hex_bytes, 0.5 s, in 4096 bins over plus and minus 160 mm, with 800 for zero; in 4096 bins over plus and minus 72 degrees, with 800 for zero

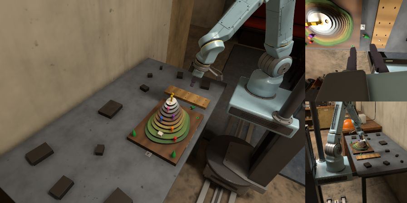R 207 464 696, -18 98 6, 31 0 95, 30. Base. Camera 1445, 3 64 77, 100 -5 0

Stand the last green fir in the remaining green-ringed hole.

606918B7590C90A470955800800800
